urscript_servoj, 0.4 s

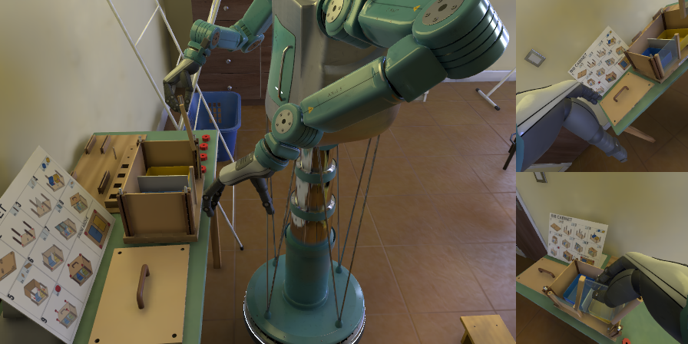R joints 20 39 -41 130 30 -71 78, 378 -84 1046, -7 59 -80, 98 -10 -16, 0, tips 15 39 124, 24 51 125, 6 53 124. L joints 27 107 -66 136 27 -23 61, 293 379 1041, 0 1 -100, -97 26 0, 96, tips 15 12 123, 21 -106 124, 4 -106 125. Torso joints 458. Base. Camera 395 1045 1597, -17 -80 -57, -98 21 -1
servoj([0.3471, 0.6880, -0.7109, 2.2760, 0.5283, -1.2332, 1.3685]) # right
rq_move(255) # right
set_thumb([0.015, 0.039, 0.124]) # right
set_index([0.024, 0.051, 0.125]) # right
set_middle([0.006, 0.053, 0.124]) # right
servoj([0.4657, 1.8599, -1.1565, 2.3755, 0.4696, -0.4023, 1.0647]) # left
rq_move(0) # left
set_thumb([0.015, 0.012, 0.123]) # left
set_index([0.021, -0.106, 0.124]) # left
set_middle([0.004, -0.106, 0.125]) # left
set_torso([0.458])
set_base([0.000, 0.000, 0.0000])

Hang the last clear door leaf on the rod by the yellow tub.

servoj([0.3005, 0.6353, -0.7269, 2.2839, 0.3845, -1.2948, 1.4642]) # right
set_thumb([0.017, 0.054, 0.118]) # right
set_index([0.021, 0.043, 0.122]) # right
set_middle([0.006, 0.047, 0.121]) # right
servoj([0.4651, 1.8593, -1.1555, 2.3752, 0.4707, -0.4027, 1.0639]) # left
